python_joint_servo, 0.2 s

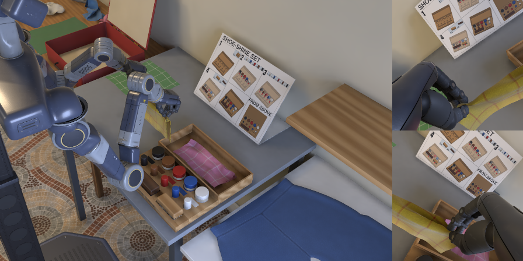R joints 7 33 -30 112 6 -104 25, 483 -83 207, 1 6 -100, 100 7 2, 0, tips 16 40 123, 24 50 125, 7 51 125, -10 43 56, -22 42 51. L joints 24 39 -52 115 11 -105 42, 478 106 203, 3 -5 -100, -100 -8 -2, 0, tips 16 -31 124, 23 -45 124, 6 -43 123, -10 -43 56, -22 -42 51. Torso joints 663. Base. Camera -196 -1164 1290, 45 59 -67, 82 -58 4
right.servo_j([0.120, 0.578, -0.523, 1.963, 0.109, -1.819, 0.438])
right.gripper.move(0.000)
right.move_thumb(0.016, 0.040, 0.123)
right.move_index(0.024, 0.050, 0.125)
right.move_middle(0.007, 0.051, 0.125)
right.move_ring(-0.010, 0.043, 0.056)
right.move_little(-0.022, 0.042, 0.051)
left.servo_j([0.415, 0.686, -0.907, 2.000, 0.196, -1.832, 0.740])
left.gripper.move(0.000)
left.move_thumb(0.016, -0.031, 0.124)
left.move_index(0.023, -0.045, 0.124)
left.move_middle(0.006, -0.043, 0.123)
left.move_ring(-0.010, -0.043, 0.056)
left.move_little(-0.022, -0.042, 0.051)
torso.move(0.663)
base.move(0.000, 0.000, 0.000)

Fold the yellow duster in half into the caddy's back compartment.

right.servo_j([0.201, 0.565, -0.483, 1.969, 0.162, -1.805, 0.339])
right.move_thumb(0.017, 0.055, 0.118)
right.move_index(0.021, 0.042, 0.122)
right.move_middle(0.006, 0.044, 0.120)
right.move_little(-0.021, 0.041, 0.052)
left.servo_j([0.306, 0.729, -0.914, 1.938, 0.175, -1.834, 0.826])
left.move_thumb(0.017, -0.051, 0.117)
left.move_index(0.020, -0.036, 0.120)
left.move_middle(0.005, -0.037, 0.120)
left.move_ring(-0.011, -0.043, 0.056)
